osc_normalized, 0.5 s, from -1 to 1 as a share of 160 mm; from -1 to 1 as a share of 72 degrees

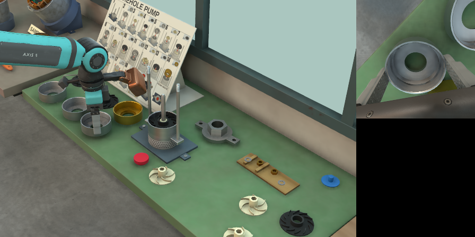R 701 0 836, 0 0 -100, 44 90 0, 91. Camera 85 -1229 1779, 50 66 -57, 80 -60 0

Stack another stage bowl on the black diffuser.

[0.060, -0.084, 0.656, 0.002, 0.000, -0.037, -0.49]
